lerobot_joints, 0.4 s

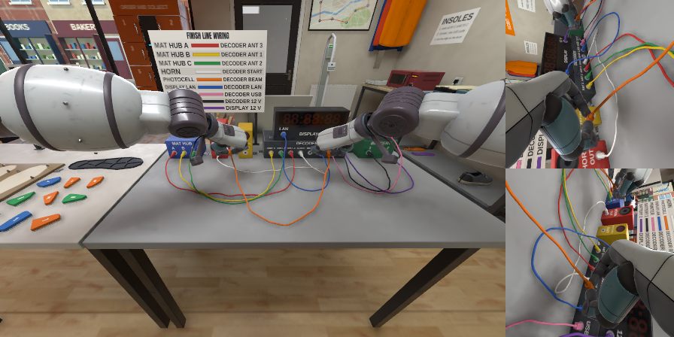R joints 148 64 -108 114 73 -42 -28, 811 -276 106, 62 -29 -73, 33 94 -10, 0, tips 24 45 133, 27 73 136, 9 56 79. L joints 147 46 -108 115 56 -44 5, 814 86 109, 63 23 -74, -35 94 -1, 0, tips 24 -44 133, 27 -72 136, 9 -56 78. Torso joints 274. Base. Head 0 33. Camera 268 0 393, 84 0 -55, 0 -100 0
{"right_j1.pos": 147.9, "right_j2.pos": 64.0, "right_j3.pos": -108.4, "right_j4.pos": 113.5, "right_j5.pos": 73.2, "right_j6.pos": -42.2, "right_j7.pos": -27.6, "right_grip.pos": 0, "right_thumb_x.pos": 24.2, "right_thumb_y.pos": 44.7, "right_thumb_z.pos": 133.3, "right_index_x.pos": 26.7, "right_index_y.pos": 72.9, "right_index_z.pos": 135.6, "right_middle_x.pos": 8.7, "right_middle_y.pos": 56.0, "right_middle_z.pos": 78.8, "left_j1.pos": 147.1, "left_j2.pos": 46.2, "left_j3.pos": -108.2, "left_j4.pos": 115.0, "left_j5.pos": 56.4, "left_j6.pos": -43.9, "left_j7.pos": 4.6, "left_grip.pos": 0, "left_thumb_x.pos": 23.7, "left_thumb_y.pos": -44.0, "left_thumb_z.pos": 133.0, "left_index_x.pos": 26.8, "left_index_y.pos": -72.3, "left_index_z.pos": 135.5, "left_middle_x.pos": 8.7, "left_middle_y.pos": -56.0, "left_middle_z.pos": 78.2, "t1.pos": 274.4, "forward.pos": 0.0, "left.pos": 0.0, "turn_left.pos": 0.0, "pan.pos": 0.0, "tilt.pos": 33.1}

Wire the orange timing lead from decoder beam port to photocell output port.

{"right_j1.pos": 144.4, "right_j2.pos": 59.9, "right_j3.pos": -106.4, "right_j4.pos": 102.7, "right_j5.pos": 98.2, "right_j6.pos": -39.2, "right_j7.pos": -61.6, "right_grip.pos": 0, "right_thumb_x.pos": 25.3, "right_thumb_y.pos": 57.1, "right_thumb_z.pos": 126.7, "right_index_x.pos": 29.1, "right_index_y.pos": 60.5, "right_index_z.pos": 129.0, "right_middle_x.pos": 8.8, "right_middle_y.pos": 56.0, "right_middle_z.pos": 78.9, "left_j1.pos": 146.7, "left_j2.pos": 42.5, "left_j3.pos": -110.8, "left_j4.pos": 105.1, "left_j5.pos": 79.4, "left_j6.pos": -29.9, "left_j7.pos": -26.3, "left_grip.pos": 0, "left_thumb_x.pos": 25.7, "left_thumb_y.pos": -56.5, "left_thumb_z.pos": 126.9, "left_index_x.pos": 29.0, "left_index_y.pos": -60.9, "left_index_z.pos": 128.7, "left_middle_x.pos": 8.8, "left_middle_y.pos": -55.4, "left_middle_z.pos": 78.4, "t1.pos": 275.2, "forward.pos": -0.1, "left.pos": 0.0, "turn_left.pos": 0.0, "pan.pos": 0.0, "tilt.pos": 33.1}
